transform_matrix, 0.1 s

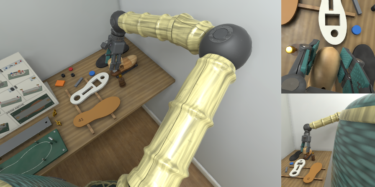R 767 -39 101, -23 30 -92, 81 59 -1, 49. Base. Camera 179 -310 755, 53 13 -84, 12 -99 -7
matrix: -0.539 0.810 -0.230 0.767 0.751 0.586 0.305 -0.039 0.382 -0.008 -0.924 0.101; gripper: 0.049
base: 0.000 0.000 0.000

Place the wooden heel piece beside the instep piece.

matrix: -0.626 0.734 -0.265 0.767 0.678 0.679 0.280 -0.031 0.385 -0.005 -0.923 0.091; gripper: 0.034
